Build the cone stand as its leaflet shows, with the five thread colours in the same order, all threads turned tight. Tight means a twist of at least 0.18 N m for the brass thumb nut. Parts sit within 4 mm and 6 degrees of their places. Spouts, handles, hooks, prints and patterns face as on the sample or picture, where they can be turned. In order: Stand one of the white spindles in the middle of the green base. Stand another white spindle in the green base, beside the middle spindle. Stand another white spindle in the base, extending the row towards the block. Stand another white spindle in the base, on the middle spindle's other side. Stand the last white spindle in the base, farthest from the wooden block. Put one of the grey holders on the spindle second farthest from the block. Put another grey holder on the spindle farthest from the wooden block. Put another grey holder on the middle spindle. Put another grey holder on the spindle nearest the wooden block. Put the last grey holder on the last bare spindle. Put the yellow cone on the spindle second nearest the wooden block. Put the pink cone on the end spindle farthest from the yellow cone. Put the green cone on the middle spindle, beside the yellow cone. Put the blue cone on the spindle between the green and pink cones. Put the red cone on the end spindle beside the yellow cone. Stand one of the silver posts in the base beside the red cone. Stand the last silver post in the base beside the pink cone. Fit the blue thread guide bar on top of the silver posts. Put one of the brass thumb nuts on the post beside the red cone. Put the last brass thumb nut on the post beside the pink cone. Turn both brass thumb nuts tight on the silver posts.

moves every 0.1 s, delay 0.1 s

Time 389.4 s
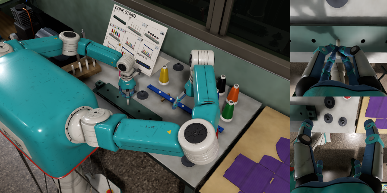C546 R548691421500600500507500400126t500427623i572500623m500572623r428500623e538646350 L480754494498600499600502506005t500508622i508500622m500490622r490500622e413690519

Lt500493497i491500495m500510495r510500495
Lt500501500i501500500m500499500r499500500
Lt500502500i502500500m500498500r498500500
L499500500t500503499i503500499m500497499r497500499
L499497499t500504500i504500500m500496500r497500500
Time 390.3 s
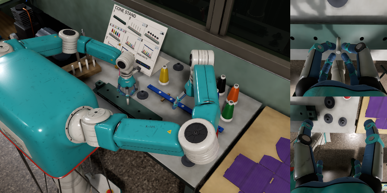C546 R548691421500600500507500400126t500427623i572500623m500572623r428500623e538646350 L479748494499600499600501506029t500521623i520500623m500479623r479500622e412685522

L481484527500502500500i502500500
L475487537500503500500
L471489541500504500500
L470490542500504500500
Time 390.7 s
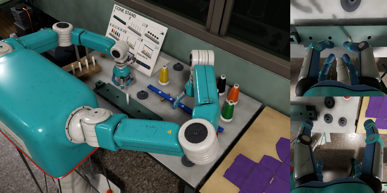C546 R548691421500600500507500400126t500427623i572500623m500572623r428500623e538646350 L470741508499600499600501503032t500523623i522500623m500478623r477500623e400682532

L470491543500504500500
L470492543500504500500
L469493543500504500500
L469494542501505499500
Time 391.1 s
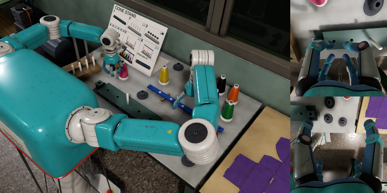C546 R548691421500600500507500400126t500427623i572500623m500572623r428500623e538646350 L456738527499600499600501497032t500523623i523500623m500478623r477500623e384678540

L469496542501505499500
L469497542500504500500
L469498542500504500500
L468500542500504500500
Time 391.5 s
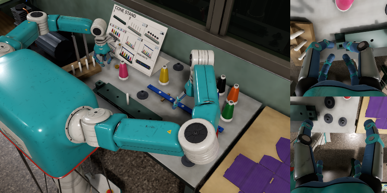C546 R548691421500600500507500400126t500427623i572500623m500572623r428500623e538646350 L443737545500600500599500490032t500523623i523500623m500478623r477500623e369676543

L468502542500504500500
L469504541501503500500
L474504535501502500500
L481502528
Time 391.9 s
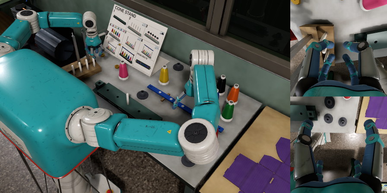C546 R548691421500600500507500400126t500427623i572500623m500572623r428500623e538646350 L429739563500600500599500485032t500523623i523500623m500478623r477500623e359675544

L490501516500501500500
hold
hold
hold
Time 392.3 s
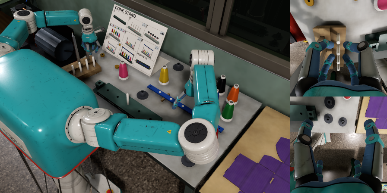C546 R548691421500600500507500400126t500427623i572500623m500572623r428500623e538646350 L426739569500600500599500484032t500523623i523500623m500478623r477500623e358676544

L499511500t500497500i496500500m500503500r503500500
L499524501t500496500m500504500
L499527501i495500500r504500500
L500522500t500496500i495500500m500504500r504500500
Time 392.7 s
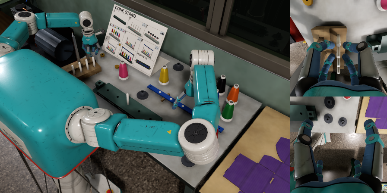C546 R548691421500600500507500400126t500427623i572500623m500572623r428500623e538646350 L425746570500600500599500484026t500520623i520500623m500480623r480500623e359680543

L500516499t500496500i495500500m500504500
L499512499t500496500i495500500m500504500r504500500
L499506500t500496500i495500500m500504500r504500500
Lt500496500i495500500m500504500
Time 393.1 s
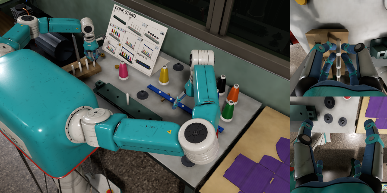C546 R548691421500600500507500400126t500427623i572500623m500572623r428500623e538646350 L425753570500600500599500484018t500515623i514500623m500484623r484500623e360683543

L500499499t500496500i495500500m500504500r504500500
Lt500496500i495500500m500504500r504500500
Lt500496500i494500499m500505500r504500500
Lt500501500i498500499m500501500r501500500
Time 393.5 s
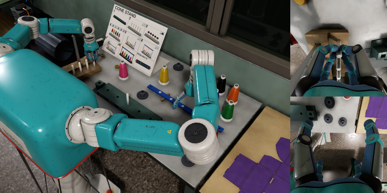C546 R548691421500600500507500400126t500427623i572500623m500572623r428500623e538646350 L426754570500600500599500484010t500511623i510500624m500488623r487500623e360683543

Lt500489493i482500488m500517489r517500490
Lt500478484i469500474m500531475r531500476
Lt500472477i462500461m500537463r538500463
L499493499t500474479i464500464m500536466r537500465
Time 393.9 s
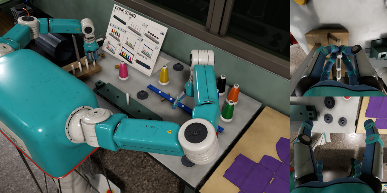C546 R548691421500600500507500400126t500427623i572500623m500572623r428500623e538646350 L426754570500600500599500484005t500509622i507500622m500491622r488500622e360683543

L499486499i465500465
L500476500t500480485i471500475m500530475r533500473
L501469498t500482488i475500480m500526480r529500478
L505468490500499500500r530500477
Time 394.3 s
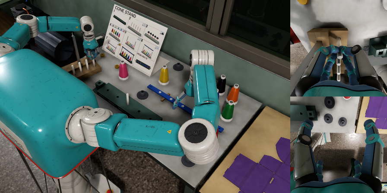C546 R548691421500600500507500400126t500427623i572500623m500572623r428500623e538646350 L426747570500600500599500484004t500509621i506500621m500491621r488500622e359678543

L511470480500498500500m499527480
L517476469500497500500
L522481461500496500500
L524486458500496500500
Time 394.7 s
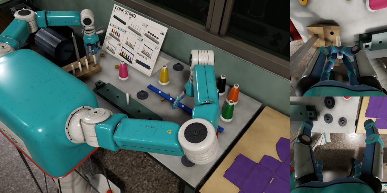C546 R548691421500600500507500400126t500427623i572500623m500572623r428500623e538646350 L431736559500600500599500487005t500509622i506500622m500491622r487500623e362674544

L524489457500496500500i475500480m499527479r531500476
L524494456500495500500m499527479
L525498456500495500500m498527480
L525503457499496500500m498527480
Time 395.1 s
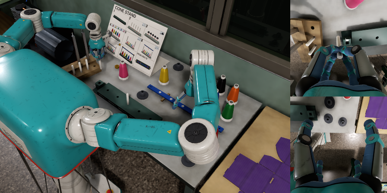C546 R548691421500600500507500400126t500427623i572500623m500572623r428500623e538646350 L442732541500600501600500494005t500509622i506500622m500491622r488500622e372675543

L526506457499496500500m498527480
L526508458500495500500i475500481m498527480
L526509458500495500500m498527480
L525510460500496500500m498527480
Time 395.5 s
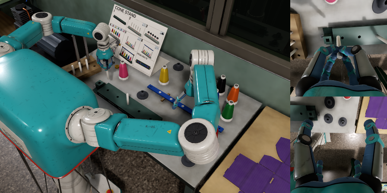C546 R548691421500600500507500400126t500427623i572500623m500572623r428500623e538646350 L454735522500600500600500501005t500509622i506500622m500491622r488500622e386679539

L523511463500497499500t499482487m498527479
L517511470500498499500t499482487m498527479r531500475
L511510480t499482487m497527479
L506506490t499482487m497527479
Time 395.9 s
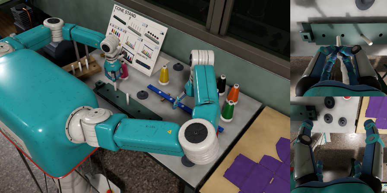C546 R548691421500600500507500400126t500427623i572500623m500572623r428500623e538646350 L463741508500600500600500505005t500509621i506500622m500491622r488500622e397682534

Lt499482488m497527480
Lt499482488m497527480
Lt499482487m497527479
L499499499t499482487m497527479
L499501500499500500500t499482487m497527479
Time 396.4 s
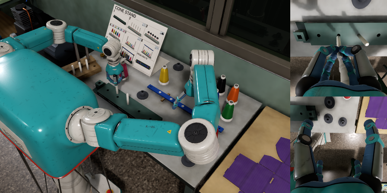C546 R548691421500600500507500400126t500427623i572500623m500572623r428500623e538646350 L464742507500600500600500505005t500509621i506500622m500491622r488500622e397683533

L499503500t499482488m497527480
L499504500498500500500t499482488m497527480
L499505500t499482488m496527480
L499504500498500499500t499482487m496527479r532501474
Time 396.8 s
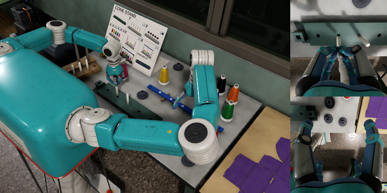C546 R548691421500600500507500400126t500427623i572500623m500572623r428500623e538646350 L464744507500600498600500505005t500509622i506500622m500491622r488500622e396684533

L498504500t499482487i476501481m496527479
L498504500499500500500t499482488i476501482m496527480
L499504500499500500500t499482488i476501482m496527480
L500504500t499482487i476501482m496527479
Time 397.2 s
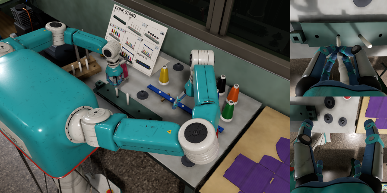C546 R548691421500600500507500400126t500427623i572500623m500572623r428500623e538646350 L464746507501600496600499505005t500509622i506500622m500491622r488500622e395686533

L500504500t499482487i476501482m496527479
L499505499t499482487i476501482m496527479r532501473
L499505499t499482487m496527479
L499504499t499482487m496527479
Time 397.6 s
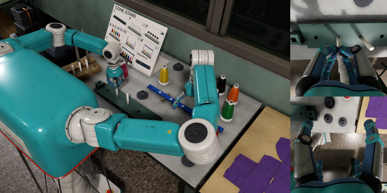C546 R548691421500600500507500400126t500427623i572500623m500572623r428500623e538646350 L464749507501600495600499505005t500509621i506500622m500491622r488500622e395687533

L499506499t499479485i473501479m496530476r535501469
L499507500t499477482i470501474m496533471r537500464
L499507500t499475479i467501470m497535466r539500459
L499508499t499475480m497535467
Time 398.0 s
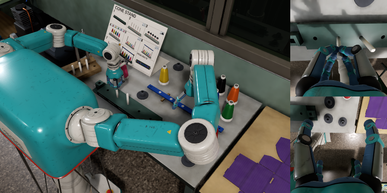C546 R548691421500600500507500400126t500427623i572500623m500572623r428500623e538646350 L464750507501600496600499505004t500509621i506500622m500491621r488500622e395688533

L499509499t499475480i468501471m497535468r538500462
L499509500t499475480m497534468
L499509500t499475480m497534467
L498509500t498475480m496534467
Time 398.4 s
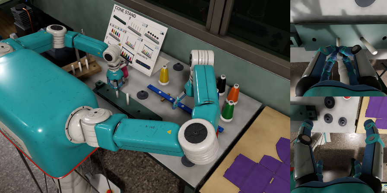C546 R548691421500600500507500400126t500427623i572500623m500572623r428500623e538646350 L464753507501600495600499505004t500508621i506500621m500491621r488500622e396689532

L498509500t498475480i468501472m496534468
L499509500t498475480m496534468r539500461
L499509500t498475480m496534468
L498510499t498475480i469501472m496534468
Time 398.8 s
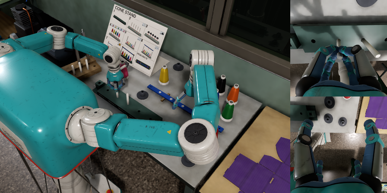C546 R548691421500600500507500400126t500427623i572500623m500572623r428500623e538646350 L464754507502600496600499505004t500508621i506500621m500491621r488500622e396690532

L498513499i465500465m500535467r537500466
L498515500
L499499501
L499499500
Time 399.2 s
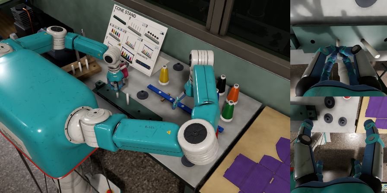C546 R548691420500600500507500400126t500427623i572500623m500572623r428500623e538646350 L464755507502600495600498505003t500508621i505500621m500492621r487500622e396690532

hold
hold
hold
L499500500
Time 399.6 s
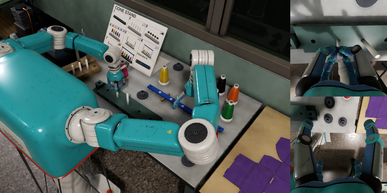C546 R548691421500600500507500400126t500427623i572500623m500572623r428500623e538646350 L464754507501600495600499505003t500508621i505500621m500491621r487500622e396690532

L498500500t500483488i475500479m500526480r528500480
L498501499t500496498i493500497m500507497r508500497
Lt500501500i501500500m500499500r499500500
Lt500502500i502500500m500498500r498500500
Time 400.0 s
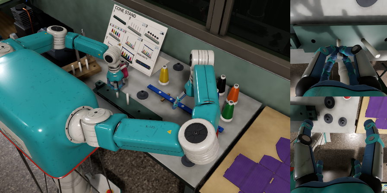C546 R548691421500600500507500400126t500427623i572500623m500572623r428500623e538646350 L464754507501600495600499505006t500510621i506500622m500490622r486500623e396690532

L499501500t500503499i503500499m500497499r497500499
L499499500t500505500i507500500m500495500r496500500
L499494499t500511501i514500501m500489501r491500500
L499482499t500509502r493500501
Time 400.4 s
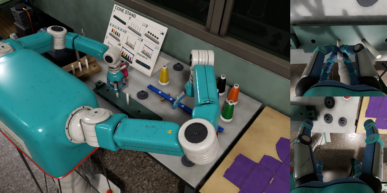C546 R548691421500600500507500400126t500427623i572500623m500572623r428500623e538646350 L464755507501600495600499505015t500514621i511500621m500486621r482500622e395690532

L498473501m500493501r496500500
L492475507i504500501r499500501
L484480513500501500500i502500501
L475484522501502500500t500501500
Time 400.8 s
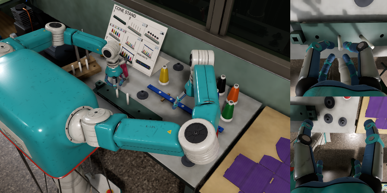C546 R548691421500600500507500400126t500427623i572500623m500572623r428500623e538646350 L462745509501600496600499505030t500522623i522500623m500478622r477500623e392684536

L468488528501503500500
L464490531501504500500
L463490532501505500500
L463491532501505500500m500499501
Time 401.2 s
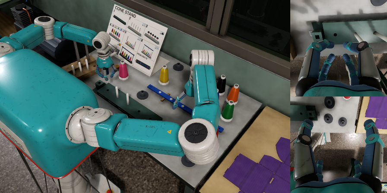C546 R548691421500600500507500400126t500427623i572500623m500572623r428500623e538646350 L448740522501600497600499500031t500523623i522500623m500478623r477500624e375680542

L462492532501505501500
L462493532501505501500
L462494532501505500500
L462495532501504500500
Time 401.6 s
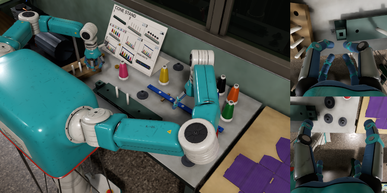C546 R548691421500600500507500400126t500427623i572500623m500572623r428500623e538646350 L431738536501600498600499492033t500523623i522500623m500477623r477500624e357676544

L462497532501504501500
L463501532501505501500
L465504531501504500500
L471505526501502500500
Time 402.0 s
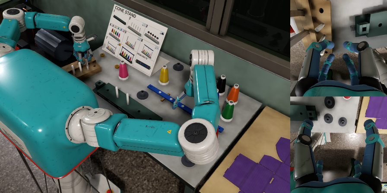C546 R548691421500600500507500400126t500427623i572500623m500572623r428500623e538646350 L415738550500600499599500485033t500523623i522500623m500477623r477500624e342672542

L479504520501501500500
L490501510
L497500502
hold
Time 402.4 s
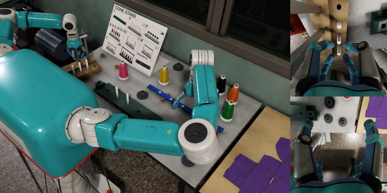C546 R548691421500600500507500400126t500427623i572500623m500572623r428500623e538646350 L407739557500600500599500484033t500523623i522500623m500477623r477500624e338672541

hold
L501512499t500495500i495500500m500506500r506500500
L501524499
L501526499t500495500i495500500m500506500r506500500
L500522500t500495500i494500499m500506499r506500499
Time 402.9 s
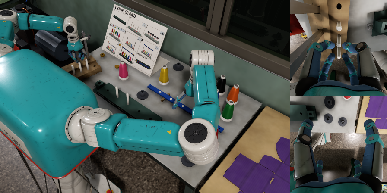C546 R548691421500600500507500400126t500427623i572500623m500572623r428500623e538646350 L408746557500600500599500484024t500518623i519500623m500481624r481500624e339676541

L500516499t500495500i495500499m500506499r506500499
L499512499t500495500i495500500m500506500r506500500
L500506500500500500500t500495500i496500500m500505500r505500500
L500502500t500495500i496500500m500505500r505500500
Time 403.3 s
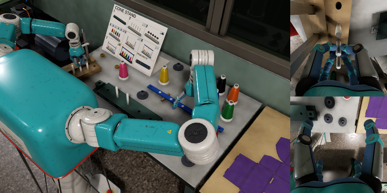C546 R548691421500600500507500400126t500427623i572500623m500572623r428500623e538646350 L408754557500600500599500484012t500513623i513500623m500487623r488500623e340679541

Lt500495500i495500500m500506500r506500500
Lt500495498i493500497m500508496r508500496
Lt500484489i477500484m500525482r524500482
Lt500474479i465500468m500536466r536500466
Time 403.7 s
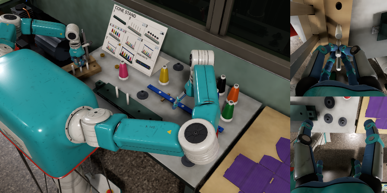C546 R548691421500600500507500400126t500427623i572500623m500572623r428500623e538646350 L408754557500600500599500484007t500510624i511500623m500490624r490500624e340679541

Lt500472475i463500463m500538461r538500461
Lt500473477i464500465m500537463r537500463
L500494499
L500488499
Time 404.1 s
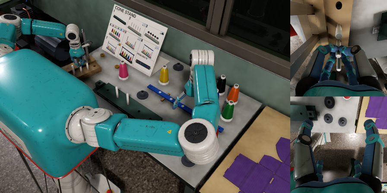C546 R548691421500600500507500400126t500427623i572500623m500572623r428500623e538646350 L408754557500600500599500484005t500509622i510500622m500491623r491500622e340679541

L500479499
L500469499
L506464495500499500500
L517463487500498500500
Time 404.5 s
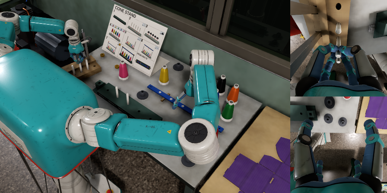C546 R548691421500600500507500400126t500427623i572500623m500572623r428500623e538646350 L408744556500600500599500484005t500509622i510500622m500491623r491500622e339674541

L527466478500496500500e520489505
L533471472500494500500e528490506
Re500500500 L535480467500494500500e532497505
L536489463499495500500
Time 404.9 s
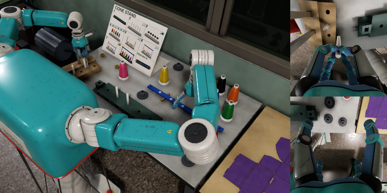C546 R548691421500600500507500400126t500427623i572500623m500572623r428500623e538647350 L421731547500600501600500491005t500509622i510500622m500491623r491500622e350670543

L538497463499494500500
L537508463500494500500
L537514465500494500500
L535519467500494500500
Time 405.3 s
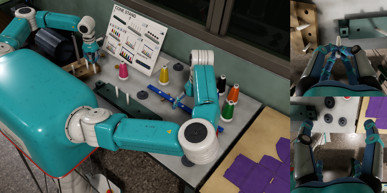C546 R548691421500600500507500400126t500427623i572500623m500572623r428500623e538646350 L437732531500600500600500499005t500509622i510500622m500491623r491500622e369675543

L529522472500495499500
L522521479
L512516488
L505507495500500500500
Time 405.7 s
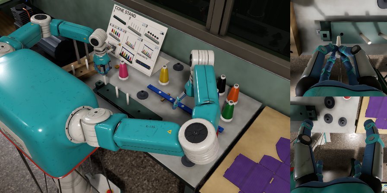C546 R548691421500600500507500400126t500427623i572500623m500572623r428500623e538646350 L449741520500600500600500505005t500509622i510500622m500491623r491500622e380681540

hold
hold
hold
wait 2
L499501499
